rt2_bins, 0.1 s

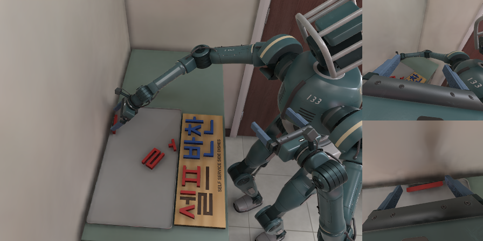R 692 -444 854, 64 -25 -72, -38 -93 -2, 110. L 347 124 1290, 5 -100 -7, -100 -5 0, 110. Base. Camera 825 531 1946, -28 -59 -76, -91 41 2

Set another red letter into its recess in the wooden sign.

0 129 128 128 128 128 128 0 128 128 128 128 128 128 0 128 128 128
